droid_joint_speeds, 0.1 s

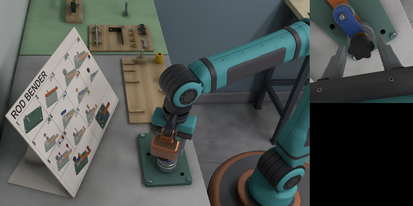R joints -32 -8 108 0 79 -50, 497 272 94, 0 0 -100, -99 15 0, 53. Camera 517 1015 899, 4 -75 -66, -99 -12 9

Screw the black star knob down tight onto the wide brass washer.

[0.00, 0.00, 0.00, -0.01, 0.00, -2.04, 0.52]
